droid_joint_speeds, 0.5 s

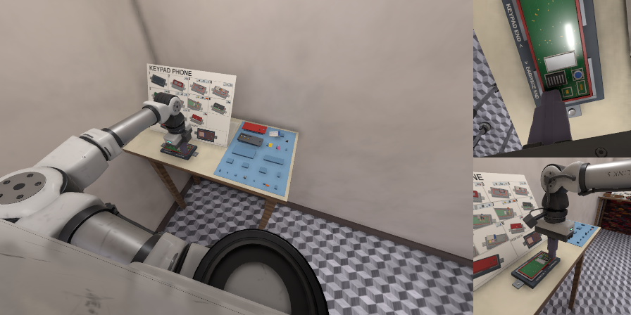R joints -92 101 96 98 80 83 -91, 627 357 30, 1 1 -100, 100 -9 1, 0. Torso joints 566. Camera 243 20 531, 62 17 -77, 27 -96 0

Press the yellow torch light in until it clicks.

[-0.01, 0.07, -0.07, 0.01, -0.07, 0.06, -0.01, 1.00, 0.000]
